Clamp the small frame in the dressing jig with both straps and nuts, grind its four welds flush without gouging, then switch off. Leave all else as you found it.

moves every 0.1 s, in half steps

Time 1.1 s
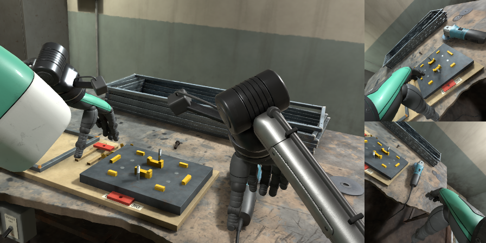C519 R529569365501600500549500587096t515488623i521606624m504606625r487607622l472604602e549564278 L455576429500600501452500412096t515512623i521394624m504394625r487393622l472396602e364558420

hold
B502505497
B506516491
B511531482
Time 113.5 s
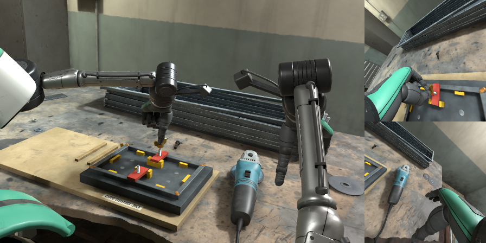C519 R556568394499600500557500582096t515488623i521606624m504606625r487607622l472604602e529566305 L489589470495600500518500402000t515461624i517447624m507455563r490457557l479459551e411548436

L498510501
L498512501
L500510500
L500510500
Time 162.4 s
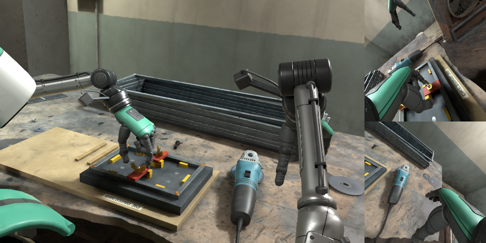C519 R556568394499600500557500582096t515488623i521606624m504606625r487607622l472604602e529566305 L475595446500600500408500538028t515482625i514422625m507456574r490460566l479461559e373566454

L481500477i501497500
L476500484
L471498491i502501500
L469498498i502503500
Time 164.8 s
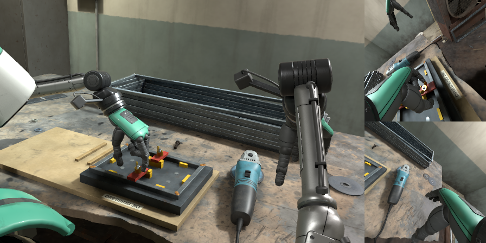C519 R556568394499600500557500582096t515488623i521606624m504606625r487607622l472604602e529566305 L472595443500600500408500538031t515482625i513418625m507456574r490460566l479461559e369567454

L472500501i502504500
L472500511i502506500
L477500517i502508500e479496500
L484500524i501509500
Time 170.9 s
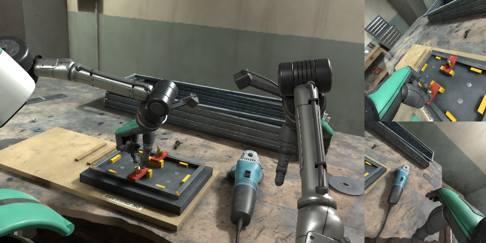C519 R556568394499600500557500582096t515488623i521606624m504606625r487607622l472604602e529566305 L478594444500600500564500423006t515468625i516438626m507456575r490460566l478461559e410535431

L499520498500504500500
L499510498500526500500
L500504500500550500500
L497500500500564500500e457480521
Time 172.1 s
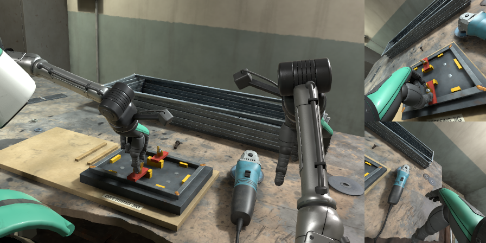C519 R556568394499600500557500583096t515488623i521606624m504606625r487607622l472604602e529566305 L477596444500600500474500403008t520469624i515436626m507456575r490460566l478461559e390533441

L502498499500546500500t496488497i502513496m500500497r500500497l501500497e463504516
L503498497500546500500t496486496i503516495m500500497
L505498496499546498500m500500497r500500497l501500497
L505498496499546498500m500500497r500500497l501499497
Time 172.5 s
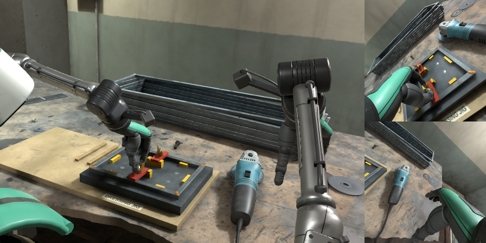C519 R556568394500600500556500583096t515488623i521606624m504606625r487607622l472604602e528566305 L477596444499600500446500416005t524466624i515437625m507456571r490460562l479461556e383534444

L505498496499546498500i502514496m500500497
L506498495499546498500t492490497i502513496m500500497r500500497l500500498e466514513
L506498495499548498500t491491497m500500497r500500497l500500498e469512510
L506498492499548498500t491492498i502512497m500500497
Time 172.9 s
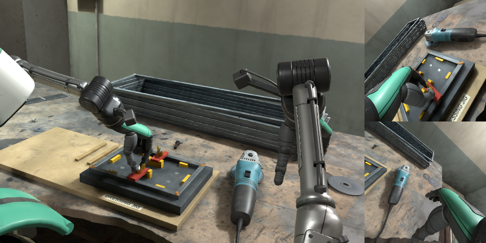C519 R556568395500600500556500583096t515488623i521606624m504606625r487607622l472604602e529566305 L477596445499600501423500436005t527466624i515437625m507456567r490460559l479460553e376537447

L506498492499548498500i502511497m500500497r500499498l500499498
L505498490499548498500t489493498m500500497
L507498489497550500500t488494499i502510498m500500497l500499499
L507498489497550500500t487496499i502508498m500500499r499498499l500499500
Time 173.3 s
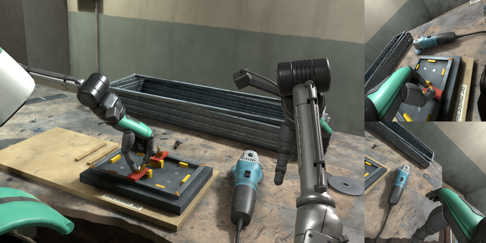C519 R556568395500600500557500583096t515488623i521606624m504606625r487607622l472604602e529566305 L477596446499600500408500462005t530466623i515437626m507456563r491459557l479459551e371542449

L507498486499550498500t486497500i501507498m499500501r499498500l500499501
L505498485499550498500t485498500i501505498m499500503r500499501l500500502e494522508
L504498483497552500500t484499501i501504499m500500503r500500503l500501502e498522507
L504498483497552500500m500501504r500501503l501501503e504526507
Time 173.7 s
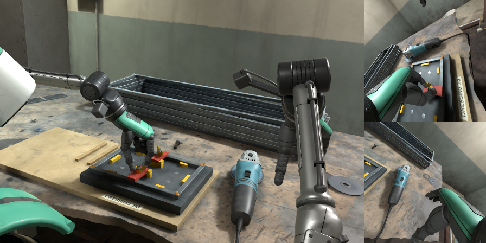C519 R556569395500600500557500582096t515488623i521606624m504606625r487607622l472604602e529566305 L477596446500600500400500492004t534465623i515437626m506456566r490458559l478460553e369546451

L506498482499552498500r500501503e509530508
L504498480499552498500t481501501i501504499m500500503l501500502e514528507
L503498479498550501500m500500502r500500502
L502498477498536501500t478502501m500500502l500501502
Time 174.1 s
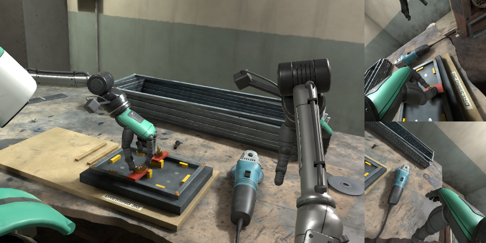C519 R556569395499600500557500582096t515488623i521606624m504606625r487607622l472604602e529566305 L478596447500600501402500520001t539464622i515438625m507457570r490459562l479460556e370551452

Lt477503502i501502500m500500502r500500502
hold
Li500501500m500500502
L499498474497506503500l500500501
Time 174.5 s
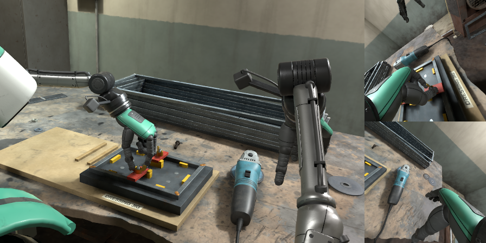C519 R556569395499600500557500582096t515488623i521606624m504606625r487607622l472604602e529566305 L478596447501600501402501521001t539464622i515438626m507457572r490459563l479461557e371552452

L499498464495478504500t476503502
L496496456497448505500r500501501
L496496456497430505500e501444483
L500494460497432503500
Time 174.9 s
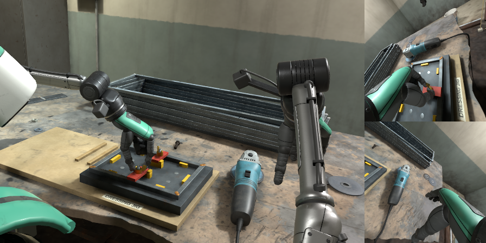C519 R556569395500600500556501583096t515488623i521606624m504606625r487607622l472604602e529566305 L477596445499600500402499479005t525465624i514434627m507457572r490460564l478461558e369545451

L504486468498458501500
L505476472
L506464476
L506456476
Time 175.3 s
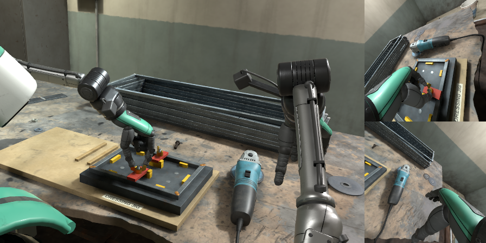C519 R556569395499600500557500582096t515488623i521606624m504606625r487607622l472604602e529566305 L477591442499600499406499467006t516467624i515434626m507457572r490460564l478461558e371541449

L505466478
Lt499502500i500501499m500500502r500500502l501500502
hold
Li500499500r500500501
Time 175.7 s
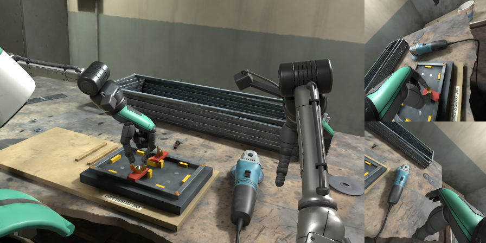C519 R556569394499600500557500582096t515488623i521606624m504606625r487607622l472604602e529566304 L478589441499600499405498468006t515468624i515438625m507457574r490460566l479461560e371540448

hold
hold
hold
L498498501
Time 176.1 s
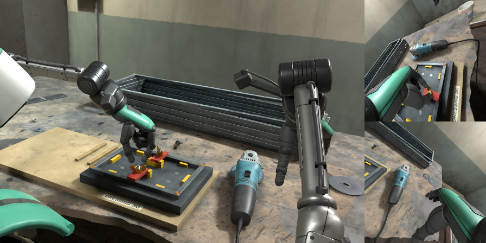C519 R556568394499600500557500582096t515488623i521606624m504606625r487607622l472604602e529566305 L478589441499600499405498468006t515469624i515438625m507457574r490460566l479461560e371540449

hold
hold
hold
R498504507504508502500t500505501i500495501m500495500r500495500l500497502 L501494510502494499500
R496512517508518503500 L498486520502488496500
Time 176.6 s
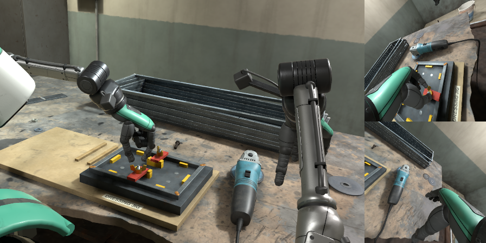C519 R556569395499600501558500581096t515489623i521604625m504605625r487606622l472604603e529566305 L477589442499600499406499467006t515469624i515438625m507457574r490460566l479461560e371540448

R492520525512526505500t500504501i500495501m500495500r500495500l500497502 L487470522502492493500
R491522529515530505500t500505501m500499500r500496500l500497502 L473454521504502489500e456494498
R489522530516532507500t500516502i500492501m500497500 L459436522506510479500e426500497
R488522532516532507500t500503501i500499500m500499500 L450422524509516471500
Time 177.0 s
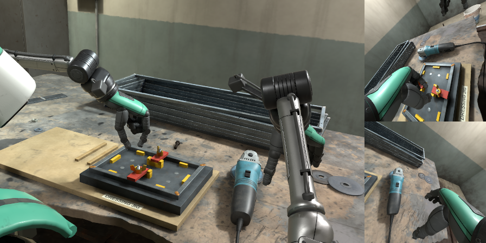C519 R554573401496599512574495568086t515498625i521598626m504601625r488599622l472600605e529568305 L473580446508600502406508467006t515469624i515438625m507457574r490460566l479461560e362539448

R488524532516532507500t500511501i500494501m500496500 L447418527508520467500
R489522530518534506500t500493498i500503499m500499500 L450422527510520468500
R489524530516534507500 L460440521508514475500
R490524532516534507500 L473456515506510482500
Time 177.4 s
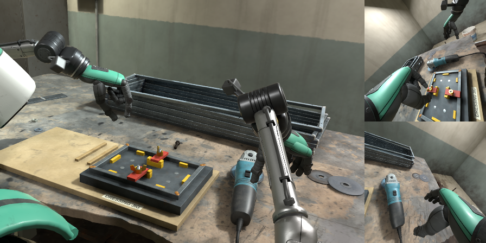C519 R552578408496597525588491547084t515499625i521597626m504598625r488599622l472599605e529571307 L464564452530595507407530480006t515469624i515438625m507457574r490460566l479461560e344545447

R490526532515532505500 L488478508502506490500
R490526532515532505500t500499500 L495492504
R489524530516532507500
R489524530516534507500
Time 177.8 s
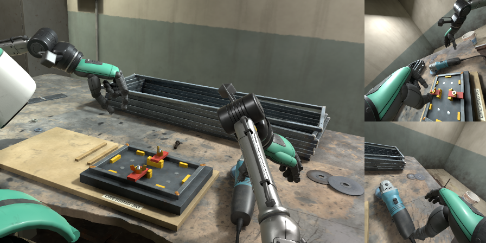C519 R550583415499593536597491525088t515495624i521598625m504598625r488599622l472599605e529574312 L462561453534594507408535483006t515469624i515438625m507457574r490460566l479461560e342546446

R489522530518534506500e499510530
R489522533517532504500
R489524533515532505500
R489526530516534507500
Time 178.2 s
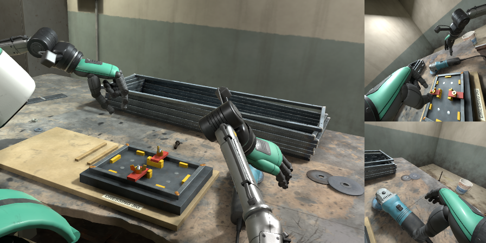C519 R548588422505588547600494500088t515495624i521598625m504598625r488599622l472599605e529576320 L462561453534594507408535483006t515469624i515438625m507457574r490460566l479461560e342546446

R489524530516532507500
R489520530515530505500
R491516523511524504500
R493512516508518503500
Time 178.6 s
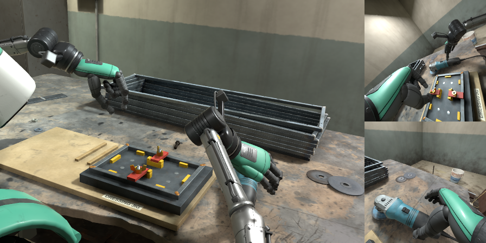C519 R546593428512583554598499479088t515495624i521598625m504598625r488599622l472599605e527580328 L462561453534594507408534483006t515469624i515438625m507457574r490460566l479461560e342546446

R497506508504510502500
hold
hold
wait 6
L502502499
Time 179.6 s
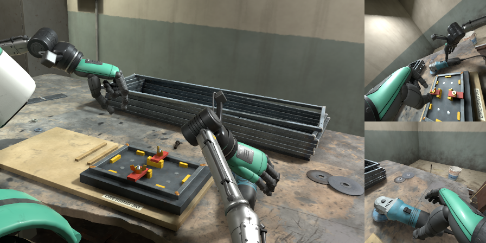C519 R546593429514582555597500475088t515495624i521598625m504598625r488599622l472599605e526581330 L462561453534594507408534483006t515469624i515438625m507457574r490460566l479461560e342546446

hold
hold
hold
hold
Lt514496501i499489501m499499503r500500501
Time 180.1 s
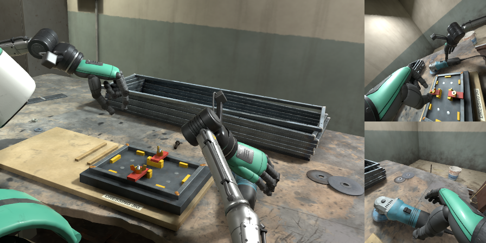C519 R546593429514582555597500475088t515495624i521598625m504599625r488599622l472599605e526581330 L462562453534594507408534483006t515469624i515438625m507457574r490460566l479461560e342546446

Lt538478492i498459497m498489532r499500517l500501504
Lt549460477i505439487m496446551r496473548l496493528
Lt536447461i508436473m497402529r492421546l488461544
Lt505446456i509460477m499403495r493402516l479424524
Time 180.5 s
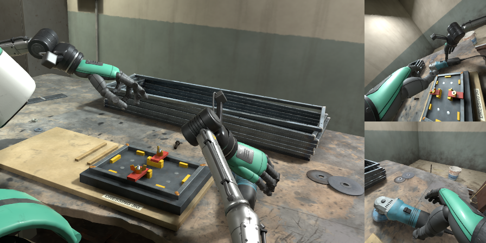C519 R546593429514582555597500475088t515495624i521598625m504598625r488599622l472599605e526581330 L462562453534594507408534483032t569423596i520370609m502383625r484411622l469442600e342546446

Lt491465471i508481485m502442476r496423484l484425497
Lt492484487i504496497m502489492r500475487l494458485
Lt497500501i499510510m501506505r501496496l499489492
Lt497514510i492539525m499546520r501520511l500507505
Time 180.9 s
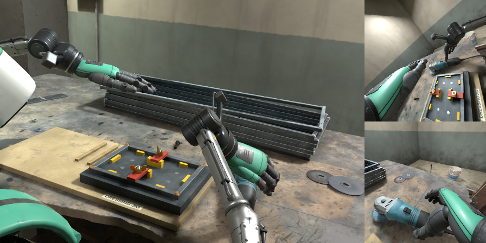C519 R546593429514582555597500475088t515495624i521598625m504598625r488599622l472599605e526581330 L462562453534594507408534483024t560400577i524366607m504357611r483364605l459382590e342546446

Lt488528513i491570526m500588500r504569510l506540514
Lt477540507i495576513m502589468r506592476l516572495
Lt469543496i499551501m503556454r506571452l516567466
Lt476531493r503529457l506538458
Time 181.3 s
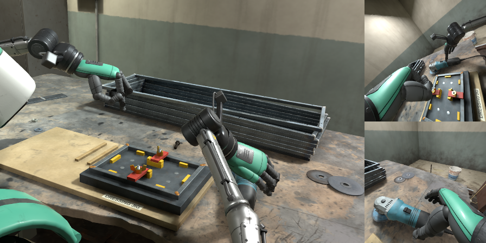C519 R546593429514582555597500475088t515495624i521598625m504598625r488599622l472599605e526581330 L462562453534594507408534483000t532444585i517445626m506454584r489459579l472460577e342546446

Lt486515494
Lt494504496i500503499m500502493r500501493l504500494
R500502500 Lt497503498i500504499m500501495r500500495l501500497
R502518509 Li500504499m500500496
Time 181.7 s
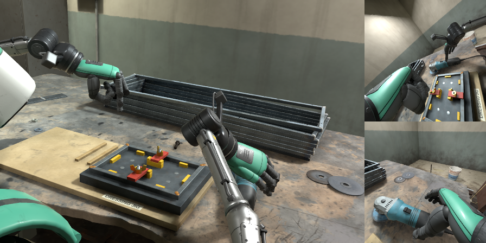C519 R546594430514582555597500475088t515495624i521598625m504599625r488599622l472599605e526581330 L462562453534594507408534483000t522454580i517450625m506457575r490460567l478462561e342546446

R504534517
R505546525502500499500e495512512
R505546525e495510512
R504544526
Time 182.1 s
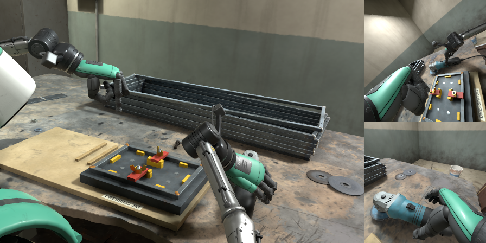C519 R547603434515582555597500475088t515495624i521598625m504599625r488599622l472599605e525583332 L462562453534594507408534483000t521456580i517452625m506456574r490460566l477462560e342546446

R505540525
R505536525
R507528520
R504522517
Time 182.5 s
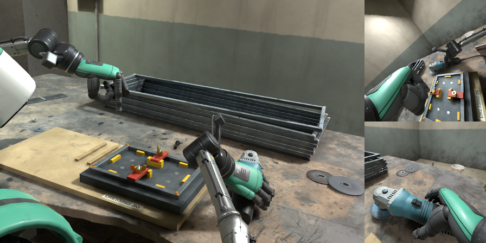C519 R548610439514582555597500475088t515495624i521598625m504599625r488599622l472599605e524586336 L462562453534594507408534483000t521456580i517452625m506456574r490460566l477462560e342546446

R502518512
R500510506
R501502502
hold
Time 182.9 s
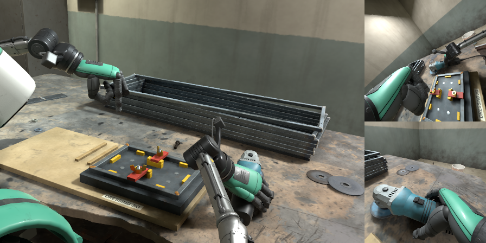C519 R548612440515582555597500475088t515495624i521598625m504598625r488599622l472599605e523587337 L462562453534594507408534483000t521456580i517452625m506456574r490460566l477462560e342546446

hold
hold
hold
hold
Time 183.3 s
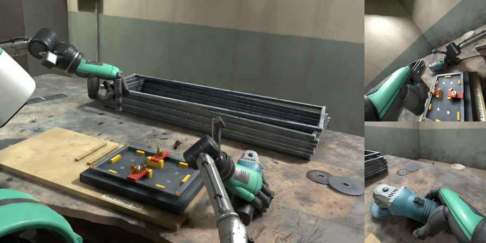C519 R548612441515582555597500475088t515495624i521598625m504598625r488599622l472599605e523587337 L462562453534594507408534483000t521456580i517452625m506456574r490460566l477462560e342546446

hold
hold
Rt500506500i500494500m500495500r500495500l500498501
hold
Rt500506500i500494500m500495500r500495500l500498501
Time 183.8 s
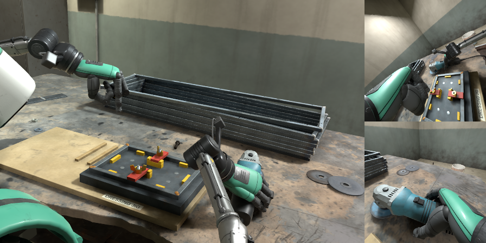C519 R548612440515582555597500475079t515500624i521594625m504595625r488595622l472598606e523587337 L462562453534594507408534483000t521456580i517452625m506456574r490460566l477462560e342546446

Rt500506500i500494500m500495500r500495500l501497501
Rt500506500i500494500m500495500r500495500
Rt500506500i500494500m500495500r500495500l500498501
Rt500505500i500494500m500495500r500495500l500496502
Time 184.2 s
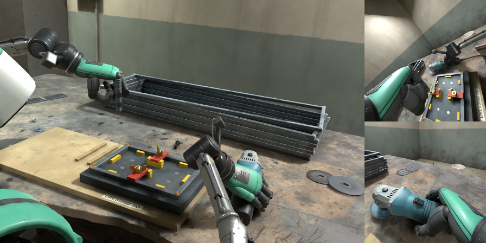C519 R548612440515582555597500475066t515507624i521587625m504589625r488589622l473595607e523587337 L462562453534594507408534483000t521456580i517452625m506456574r490460566l477462560e342546446

Rt500505500i500494500m500495500r500495500l500491502
Rt500504500i500494500m500495500r500495500l500502499
Rt500504500i500495500m500495500r500495500
Rt500504500i500495500m500495500r500495500
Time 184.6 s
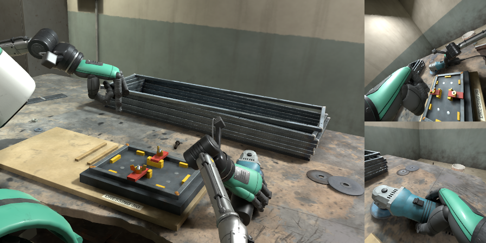C519 R548612440515582555597500475054t515512624i521579625m504583625r488583622l472594607e523587337 L462562453534594507408534483000t521456580i517452625m506456574r490460566l477462560e342546446

Rt500504500i500495500m500495500r500495500
Rt500504500i500501500m500495500r500495500
Rt500499500i500501500m500495500r500495500
Rm500495500r500495500
